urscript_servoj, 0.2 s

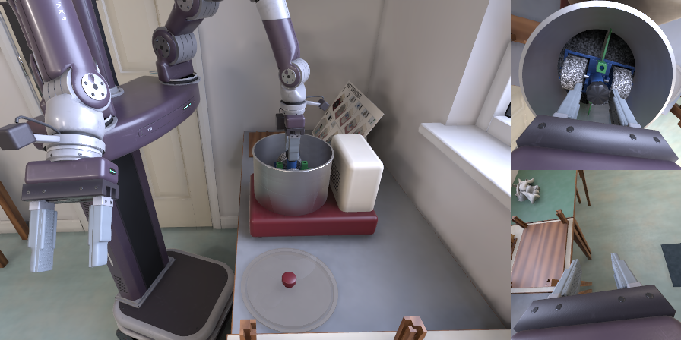R joints 36 -19 59 115 -128 25 -29, 310 -463 349, 31 -63 -71, -90 -44 0, 56. L joints -10 42 11 104 0 23 -147, 451 122 220, 2 0 -100, 40 -92 1, 50. Torso joints 774. Base. Camera 613 -611 628, -30 79 -53, 94 34 -2
servoj([0.6313, -0.3321, 1.0307, 2.0012, -2.2329, 0.4329, -0.5021]) # right
rq_move(104) # right
servoj([-0.1691, 0.7243, 0.1858, 1.8192, -0.0036, 0.3960, -2.5629]) # left
rq_move(119) # left
set_torso([0.774])
set_base([0.000, 0.000, 0.0000])

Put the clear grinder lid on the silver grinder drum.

servoj([-0.1699, 0.6918, 0.1746, 1.8305, -0.0033, 0.4287, -2.5654]) # left
set_base([0.000, 0.000, -0.0002])
